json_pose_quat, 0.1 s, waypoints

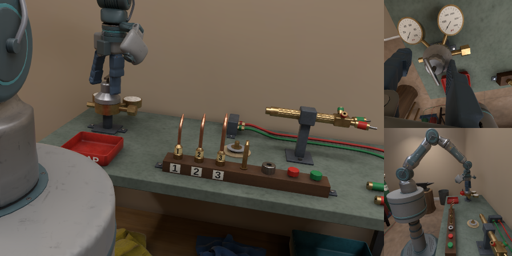R 600 -174 125, 1 0 -100, -78 -63 0, 72. Camera -398 -164 404, 91 -22 -36, -20 -98 9
{"arm": {"position": [0.600, -0.174, 0.125], "rotation": [0.000, -0.903, 0.430, -0.004], "gripper": 0.072}}

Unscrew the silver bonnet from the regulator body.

{"arm": {"position": [0.593, -0.162, 0.126], "rotation": [0.003, -0.758, 0.653, -0.001]}}
